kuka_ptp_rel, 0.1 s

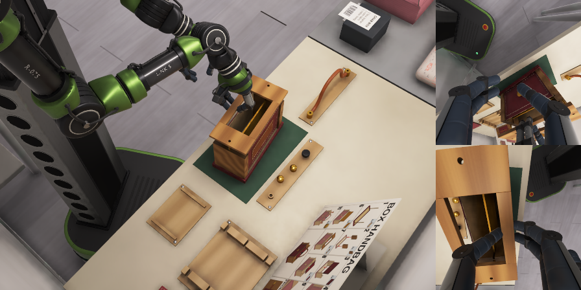R joints -48 4 89 -35 -78 -111, 413 66 963, -3 1 -100, -95 31 3, 14, tips 0 -16 145, 12 15 146, -12 15 146. L joints -23 -41 119 -38 -40 -107, 295 162 954, 21 -20 -96, 91 40 12, 28, tips 0 23 145, 12 -22 146, -12 -22 146. Torso joints 835. Base. Camera 587 -662 2039, -15 48 -86, 97 23 -4

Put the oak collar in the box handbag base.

R: PTP_REL {A1 0.01, A2 -0.01, A3 -0.28, A4 -0.03, A5 0.25, A6 0.17}
R: GRIP(0.0)
